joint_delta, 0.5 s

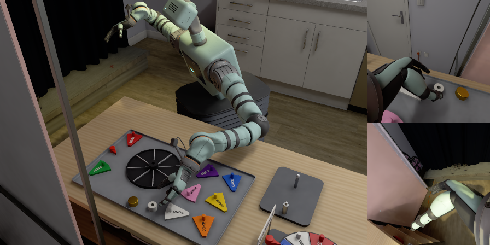R joints 4 91 57 140 -127 90 -67, 470 -287 211, 61 68 -42, 58 -74 -34, 81, tips 13 -10 103, 18 89 104, 3 90 105. L joints 13 80 25 81 72 -56 100, 597 658 65, 73 -24 -64, -32 -95 0, 38, tips 13 -4 104, 13 -73 105, 5 -36 63. Torso joints 88. Base. Camera 824 1358 881, -33 -74 -59, -91 42 -2

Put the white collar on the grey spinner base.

L554497414523395438661490t500490500i500509500m500500499 B500500500
